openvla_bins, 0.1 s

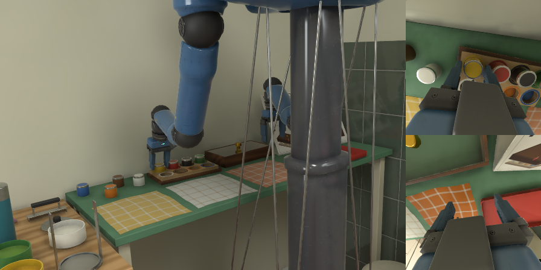R 310 7 1809, 6 97 23, 84 -17 52, 94. L -179 122 1689, -8 90 43, 86 -15 49, 52. Base. Camera 537, -6 -97 -22

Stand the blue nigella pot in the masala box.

128 128 128 128 128 128 255 124 121 124 128 128 127 141 128 128 128
